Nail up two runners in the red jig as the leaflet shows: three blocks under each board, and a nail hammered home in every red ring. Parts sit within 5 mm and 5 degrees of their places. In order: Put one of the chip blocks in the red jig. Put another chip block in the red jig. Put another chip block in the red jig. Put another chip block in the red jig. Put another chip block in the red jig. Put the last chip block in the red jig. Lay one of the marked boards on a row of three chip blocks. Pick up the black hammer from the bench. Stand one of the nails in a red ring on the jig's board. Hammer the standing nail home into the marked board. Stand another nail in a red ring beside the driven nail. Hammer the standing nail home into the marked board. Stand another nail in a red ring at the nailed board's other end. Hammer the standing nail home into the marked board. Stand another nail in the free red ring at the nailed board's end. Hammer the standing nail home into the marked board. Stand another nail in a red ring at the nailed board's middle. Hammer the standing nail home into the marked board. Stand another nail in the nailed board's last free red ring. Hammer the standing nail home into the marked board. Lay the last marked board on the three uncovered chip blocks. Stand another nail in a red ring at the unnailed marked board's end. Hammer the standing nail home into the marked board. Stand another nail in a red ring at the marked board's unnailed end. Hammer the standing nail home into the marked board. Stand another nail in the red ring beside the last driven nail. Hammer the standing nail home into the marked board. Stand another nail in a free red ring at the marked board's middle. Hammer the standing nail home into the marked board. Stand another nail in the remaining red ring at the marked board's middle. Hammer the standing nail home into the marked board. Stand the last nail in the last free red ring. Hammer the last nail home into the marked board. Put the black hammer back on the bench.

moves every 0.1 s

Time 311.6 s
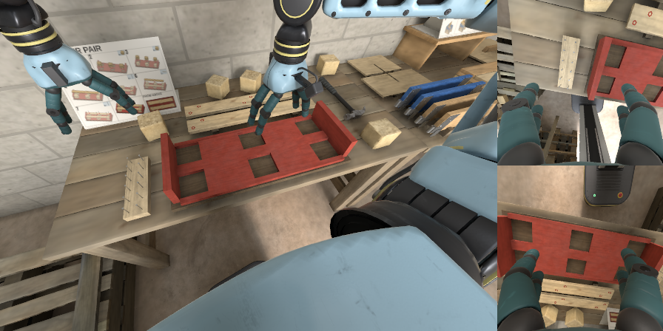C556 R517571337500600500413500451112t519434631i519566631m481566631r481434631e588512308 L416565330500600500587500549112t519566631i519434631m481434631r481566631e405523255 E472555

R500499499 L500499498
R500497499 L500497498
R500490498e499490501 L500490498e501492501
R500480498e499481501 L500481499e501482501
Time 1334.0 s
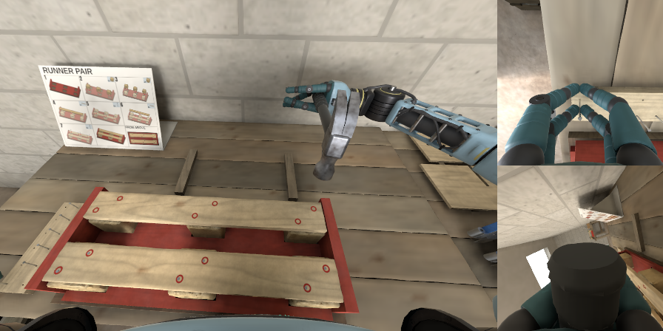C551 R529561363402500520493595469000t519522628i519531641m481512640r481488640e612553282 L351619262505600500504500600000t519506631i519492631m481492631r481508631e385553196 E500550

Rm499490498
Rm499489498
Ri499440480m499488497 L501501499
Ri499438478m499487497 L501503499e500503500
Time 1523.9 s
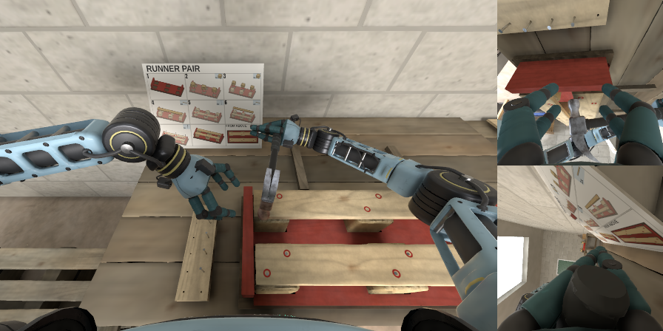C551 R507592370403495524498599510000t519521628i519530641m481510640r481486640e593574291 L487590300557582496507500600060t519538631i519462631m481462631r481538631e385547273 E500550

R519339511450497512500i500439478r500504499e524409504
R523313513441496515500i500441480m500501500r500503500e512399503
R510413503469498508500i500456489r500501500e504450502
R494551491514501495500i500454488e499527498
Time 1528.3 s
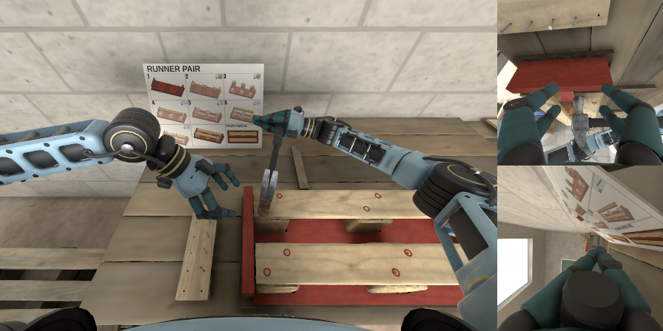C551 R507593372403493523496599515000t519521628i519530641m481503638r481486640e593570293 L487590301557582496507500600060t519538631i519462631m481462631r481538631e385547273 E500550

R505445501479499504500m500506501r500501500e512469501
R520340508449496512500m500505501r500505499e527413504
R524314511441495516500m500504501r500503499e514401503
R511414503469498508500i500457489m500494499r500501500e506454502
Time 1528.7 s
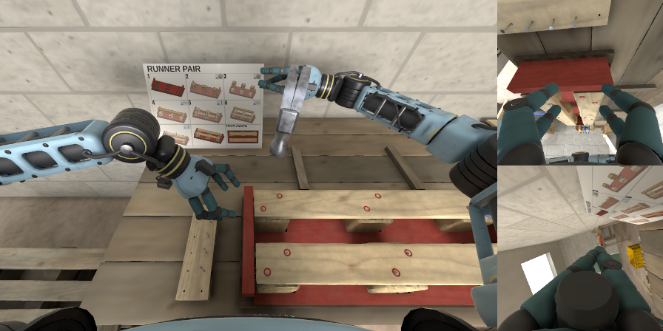C551 R513547376403492522485592465000t519520629i519529641m481516641r481488640e598553294 L487590301557582496507500600060t519538631i519462631m481462631r481538631e385547273 E500550

R493552492514502495500i500455488m500494499r500502499e497527500
R479662486550505485500i500452487e484586499
R476686483561506483500i500448486m500497499r500501500e467601496
R489582490527504492500i500446484r500501500e487545496
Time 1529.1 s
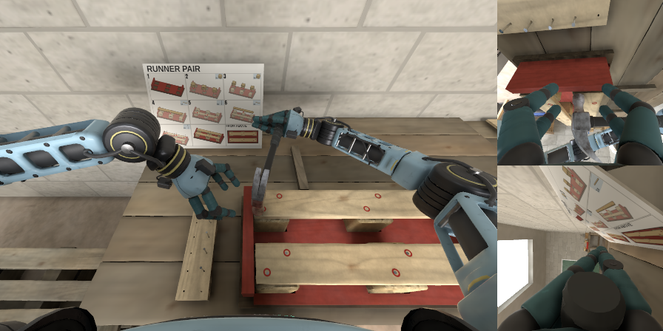C551 R507594372403493523497599514000t519522628i519531641m481512640r481488640e593570293 L487590301557582496507500600060t519538631i519462631m481462631r481538631e385547273 E500550

R506444500481499504500i500444483e513468501
R521339509449495512500i500441481e526411505
R525314512441494515500i500441480m500499500e514399502
R511412503469497508500i500442480m500492499e505453502
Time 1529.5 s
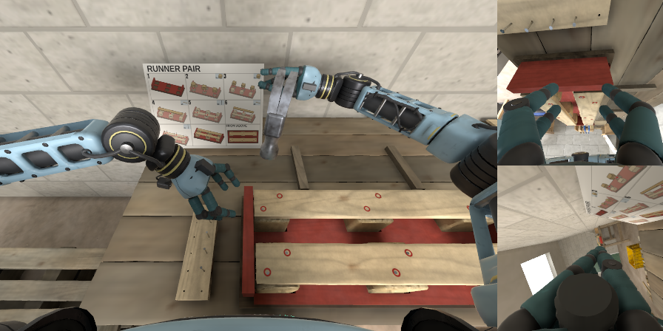C551 R513548375403493522485592465000t519521628i519529641m481517640r481489640e598552293 L487590301557582496507500600060t519538631i519462631m481462631r481538631e385547273 E500550

R493551492514502495500m500493499e497527500
R479661485550505486500i500441479e484587499
R477686483561506483500m500496500e467602497
R489582490527504492500m500498500e486546497
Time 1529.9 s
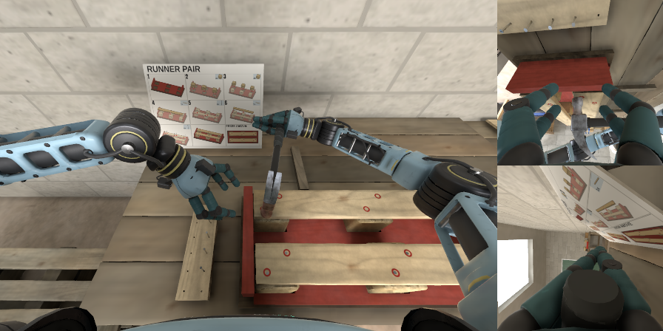C551 R507594371403494522497599514000t519521628i519530641m481512640r481488640e593570293 L487590301557582496507500600060t519538631i519462631m481462631r481538631e385547273 E500550

R505444500481500504500e514470500
R519338510450497512500e527413504
R524314512441496516500m500501500e515400503
R511414503470498508500i500461491m500493499e506453501
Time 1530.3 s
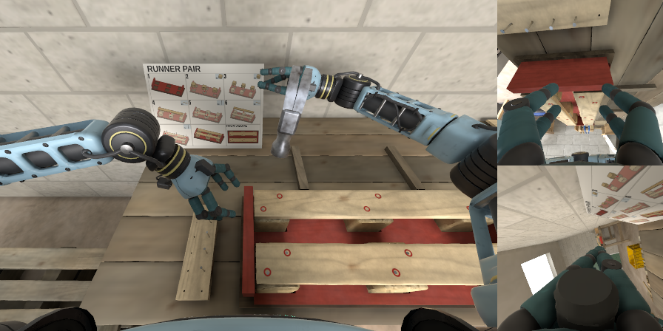C551 R513548375403492522485592465000t519520629i519529641m481518641r481489640e598553293 L487590301557582496507500600060t519538631i519462631m481462631r481538631e385547273 E500550

R494552492514502495500i500458490m500492499e498526499
R479662485550505485500i500455489m500494499e484588499
R476686483561506483500i500449487e467602496
R489583489528503492500m500501500e485546498
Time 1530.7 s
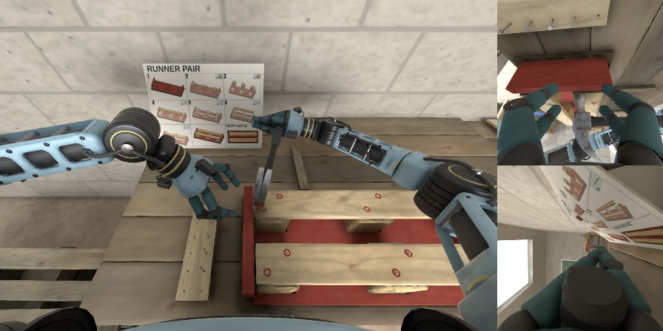C551 R507594371403494523497599514000t519522627i519532641m481513640r481488640e594570292 L487590301557582496507500600060t519538631i519462631m481462631r481538631e385547273 E500550

R505454499484499503500i500445484m500495499e512474499
R512418503470498504500i500444484m500497499e520451504
R510460503479499501500i500441481e508472503
R504503502490500498500e498494503
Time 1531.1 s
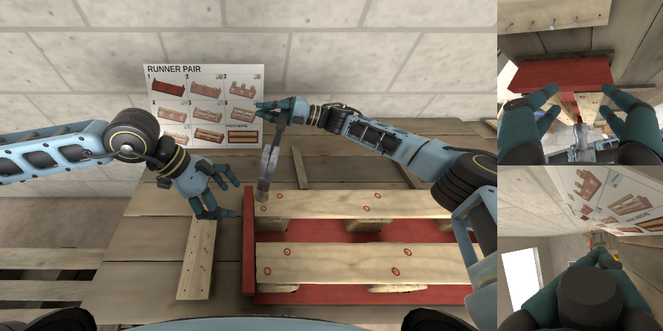C551 R510577373403497523494599490000t519522628i519531641m481514640r481489640e597563293 L487590301557582496507499600060t519538631i519462631m481462631r481538631e385547274 E500550

R501512502i500440479m500493499e496500503
Ri500441480m500491499e498499502
Ri500439478m500489498
Ri500441480m500489498
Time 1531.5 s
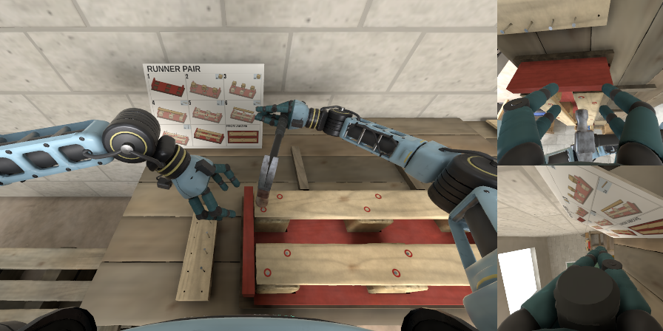C551 R510580373403497523496600492000t519521628i519530641m481516640r481490640e597564293 L487590301557582496507500600060t519538631i519462631m481462631r481538631e385547273 E500550

R500496497i500439478m500490498
R498482497495500502500i500441480
R497459495492500505500i500439478e506485500
R504403501473498510500i500441480m500491499e507454502
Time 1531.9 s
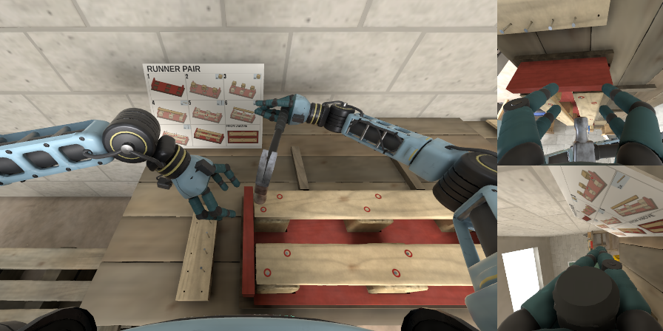C551 R510572372403495523492599490000t519521628i519530641m481516640r481490640e598563292 L487590301557582496507500600060t519538631i519462631m481462631r481538631e385547273 E500550

R512363506456496513500i500439478m500490498e502430503
R506433502475498507500i500441480m500488498e501464503
R492557491513501495500i500440478m500486498e495528502
R479664485548505485500i500441480m500488497e484588499
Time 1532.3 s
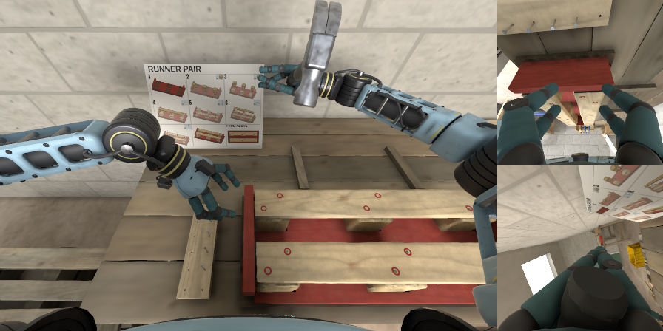C551 R510560374403494522489597478000t519521628i519530641m481506639r481489640e599552294 L488590301557582496507499600060t519538631i519462631m481462631r481538631e386547274 E500550

R477687484559506483500m500499500e467602497
R490583490527504492500i500439478m500501500e487546497
R506445501481500504500m500503501e512469502
R520340509449496512500i500439478m500504501r500504499e526413504
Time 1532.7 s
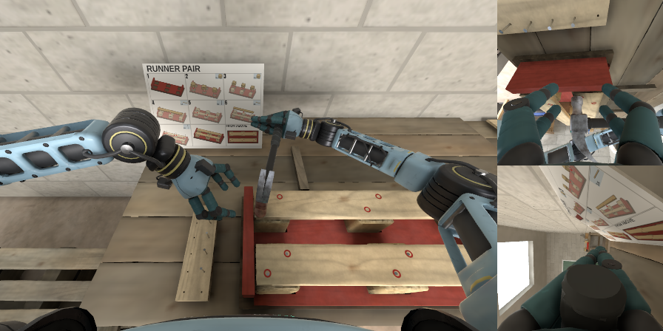C551 R508580371403494523494600499000t519520629i519529641m481513640r481488640e595570292 L487590300557582496507500600060t519538631i519462631m481462631r481538631e386547273 E500550

R524315512440495516500m500502500r500503499e513399504
R511414503469497508500i500459490m500492499r500501500e505452502
R493552492514502495500i500457489m500492498e497527500
R479662485550505485500i500454488m500494499e484588500
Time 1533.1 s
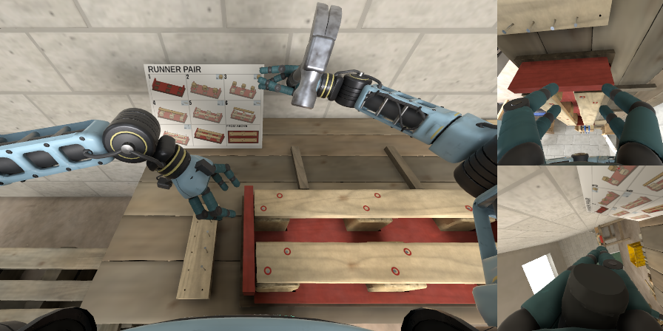C551 R510561373403493522488597477000t519522628i519532641m481510640r481489640e599552294 L487590301557582496507499600060t519538631i519462631m481462631r481538631e386547274 E500550

R476686483561506483500i500450487m500498500e467603497
R490582489528504492500i500449487e487546497
R506444500481499504500i500445484e512469501
R521339510449496512500e526409505
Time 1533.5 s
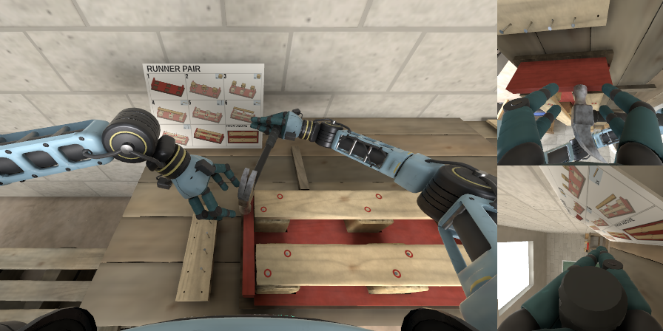C551 R508580371403494524494600499000t519521628i519530641m481519641r481488640e595570292 L488590300557582496507500600060t519538631i519462631m481462631r481538631e386547273 E500550

R525314512440494516500i500441481e513399505
R511413503469497508500m500490499e505453502
R493551492514501495500i500440479m500489498e496526501
R479661485550505485500i500441480m500491498e484587500
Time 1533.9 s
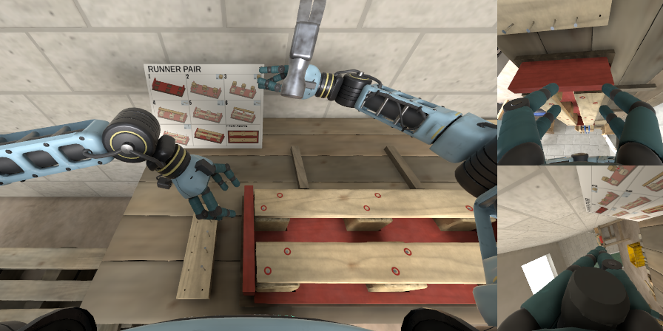C551 R510561373403494522489597477000t519521628i519530641m481511640r481488640e600552294 L488590301557582496507499600060t519538631i519462631m481462631r481538631e386547274 E500550

R477686482561506483500i500440478m500496499r500501500e468603497
R490582489527503493500i500441480m500501500r500501500e486547497
R505444500481499505500i500440478m500498500e511470502
R520339510450496512500i500440479r500504499e527412502
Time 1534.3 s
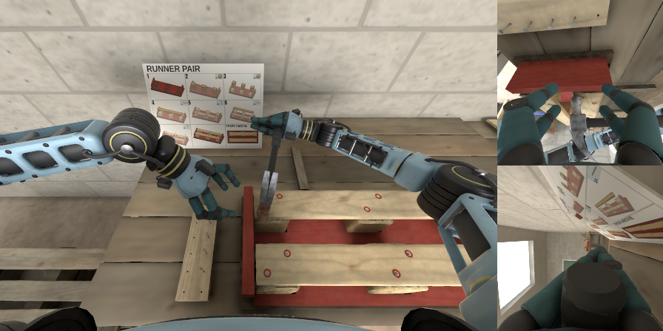C551 R507587370403494522495600504000t519521628i519530641m481511640r481486640e595570292 L487590300557582496507500600060t519538631i519462631m481462631r481538631e385547273 E500550

R524314513441496515500i500439478r500503499e515400502
R511413503470498507500i500460491m500494499r500502499e506452501
R493551492514502495500i500458490m500491498e497526500
R479661485550505486500i500454488m500492498r500501500e484588499
